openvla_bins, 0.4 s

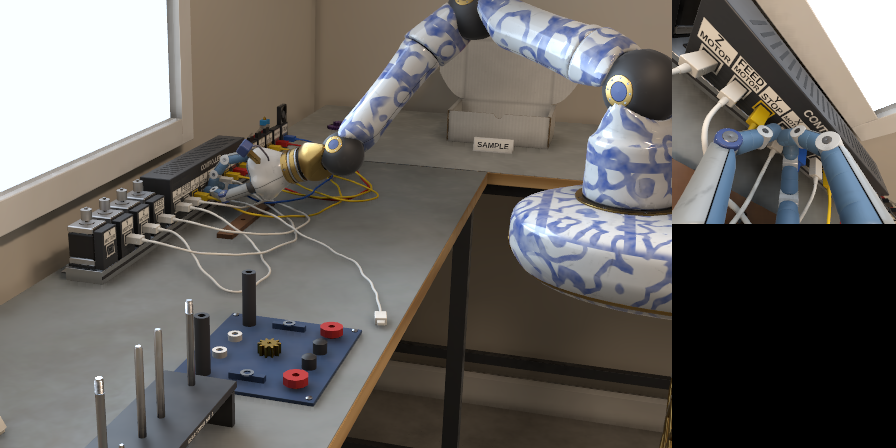R -217 -65 1742, -91 21 37, 19 -57 80, 0, tips 0 -12 144, 1 -1 139, -2 11 142. Base. Camera 527, 2 -95 -31

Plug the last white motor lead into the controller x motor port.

128 126 127 128 128 128 0 128 121 131 136 132 132 120 134 133 128 128 128
